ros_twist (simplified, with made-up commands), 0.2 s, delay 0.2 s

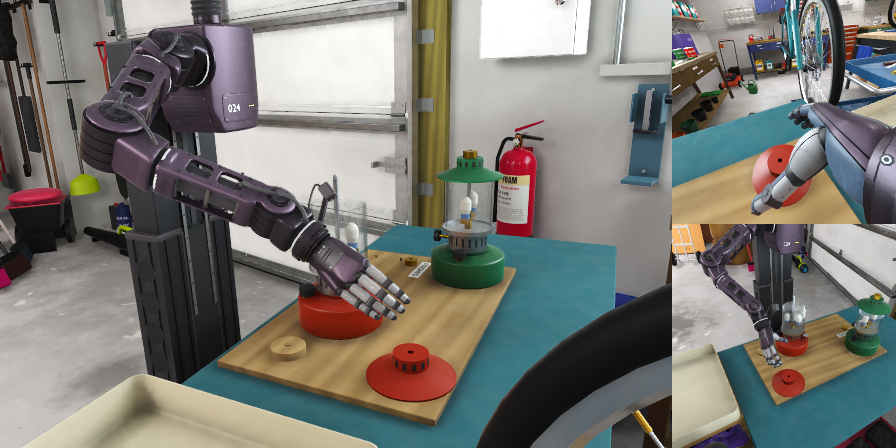R 584 -297 968, 47 55 -69, 76 -65 0, 81, tips 12 -21 98, 18 99 98, 4 100 99, -11 101 96, -24 98 78. Base. Camera 870 -968 1281, -46 84 -28, 88 47 -4

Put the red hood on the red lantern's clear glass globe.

twist: {linear: {x: 0.034, y: -0.015, z: -0.069}, angular: {x: -0.01, y: 0.02, z: -0.15}}
gripper: {position: 0.081}
thumb: {thumb_x: 0.000, thumb_y: 0.000, thumb_z: 0.000}
index: {index_x: 0.000, index_y: 0.000, index_z: 0.000}
middle: {middle_x: 0.000, middle_y: 0.000, middle_z: 0.000}
ring: {ring_x: 0.000, ring_y: 0.000, ring_z: 0.000}
little: {little_x: 0.000, little_y: 0.000, little_z: 0.000}
cmd_vel: {linear: {x: 0.000, y: 0.000}, angular: {z: 0.00}}
